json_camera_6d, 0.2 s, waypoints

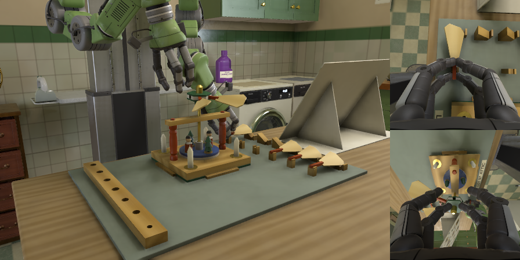R -41 -114 765, 24 89 38, -54 -21 82, 47, tips 18 -31 146, 18 32 147, -18 15 147, -18 -14 147. L 107 5 1004, 45 75 49, 54 21 -81, 0, tips 18 6 142, 18 -4 142, -18 -10 146, -18 8 146. Base. Camera 309, -1 -97 -25
{"right": {"position": [-0.041, -0.114, 0.765], "rotation": [-0.810, 0.398, -0.430, -0.536, -0.206, 0.819], "gripper": 0.047, "thumb": [0.018, -0.031, 0.146], "index": [0.018, 0.032, 0.147], "middle": [-0.018, 0.015, 0.147], "ring": [-0.018, -0.014, 0.147]}, "left": {"position": [0.107, 0.005, 1.004], "rotation": [0.709, -0.631, 0.315, 0.544, 0.205, -0.814], "gripper": 0.000, "thumb": [0.018, 0.006, 0.142], "index": [0.018, -0.004, 0.142], "middle": [-0.018, -0.010, 0.146], "ring": [-0.018, 0.008, 0.146]}, "base": [0.000, 0.000, 0.000]}

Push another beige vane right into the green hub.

{"right": {"position": [-0.040, -0.114, 0.765], "rotation": [-0.810, 0.397, -0.431, -0.536, -0.206, 0.819], "gripper": 0.047, "thumb": [0.018, -0.032, 0.146], "index": [0.018, 0.031, 0.147], "middle": [-0.018, 0.014, 0.147], "ring": [-0.018, -0.014, 0.147]}, "left": {"position": [0.107, 0.006, 1.005], "rotation": [0.709, -0.631, 0.316, 0.545, 0.205, -0.813], "gripper": 0.002, "thumb": [0.018, 0.013, 0.144], "index": [0.018, -0.010, 0.146], "middle": [-0.018, -0.004, 0.144], "ring": [-0.018, 0.003, 0.144]}, "base": [0.000, 0.000, 0.000]}
